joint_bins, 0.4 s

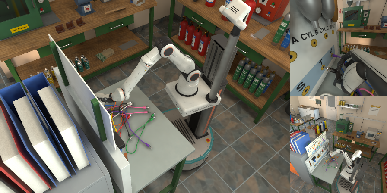R joints 1 32 110 83 -31 10, 766 -87 61, 58 16 -80, 27 -96 0, 0, tips 25 57 156, 31 76 156, 10 64 89, -14 61 79, -31 59 72. Torso joints 540. Base. Camera 831 953 1409, -26 -58 -77, -92 39 1

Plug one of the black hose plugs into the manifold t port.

128 132 123 139 127 117 0 128 128 128 128 128 128 128 128 128 128 128 128 128 128 128 128 128 128 128
